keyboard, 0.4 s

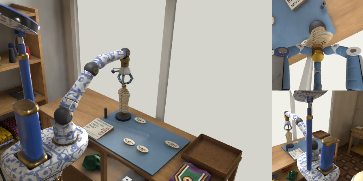R -54 804 1799, 0 100 0, 18 0 98, 32, tips 0 -24 133, 21 12 133, -21 12 132. Base. Camera 1960, 2 43 90, 100 -4 0

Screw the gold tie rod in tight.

> q47
